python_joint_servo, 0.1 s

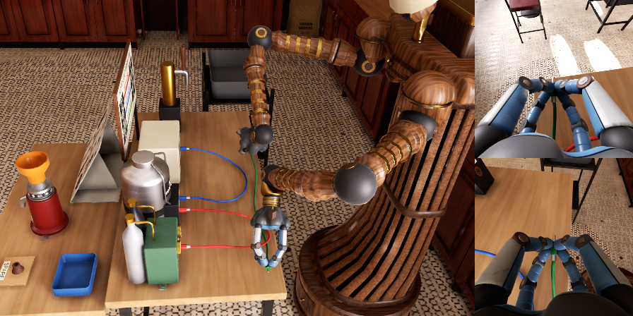R joints 19 99 -127 114 82 -103 -48, 560 -238 76, 8 -76 -64, -76 36 -53, 16, tips 0 -17 175, 13 0 174, 4 19 176, -18 -5 176. L joints 50 97 -123 121 57 -104 -68, 576 457 83, 12 75 -65, 77 34 53, 16, tips 0 15 175, 12 0 174, 4 -20 176, -18 4 176. Torso joints 288. Base. Camera 813 1415 1216, -10 -80 -59, -99 10 4
right.servo_j([0.325, 1.733, -2.210, 1.984, 1.425, -1.797, -0.830])
right.gripper.move(0.016)
right.move_thumb(0.000, -0.017, 0.175)
right.move_index(0.013, 0.000, 0.174)
right.move_middle(0.004, 0.019, 0.176)
right.move_ring(-0.018, -0.005, 0.176)
left.servo_j([0.874, 1.688, -2.154, 2.109, 0.995, -1.807, -1.189])
left.gripper.move(0.016)
left.move_thumb(0.000, 0.015, 0.175)
left.move_index(0.012, 0.000, 0.174)
left.move_middle(0.004, -0.020, 0.176)
left.move_ring(-0.018, 0.004, 0.176)
torso.move(0.288)
base.move(0.000, 0.000, 0.000)

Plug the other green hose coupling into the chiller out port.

right.servo_j([0.346, 1.766, -2.228, 2.102, 1.343, -1.775, -0.875])
right.gripper.move(0.001)
right.move_thumb(0.000, -0.017, 0.174)
right.move_index(0.013, 0.000, 0.173)
right.move_middle(0.000, 0.012, 0.172)
right.move_ring(-0.012, 0.000, 0.172)
left.servo_j([0.902, 1.721, -2.186, 2.230, 0.907, -1.772, -1.212])
left.gripper.move(0.001)
left.move_thumb(0.000, 0.016, 0.175)
left.move_index(0.011, 0.000, 0.173)
left.move_middle(0.000, -0.013, 0.173)
left.move_ring(-0.012, 0.000, 0.173)
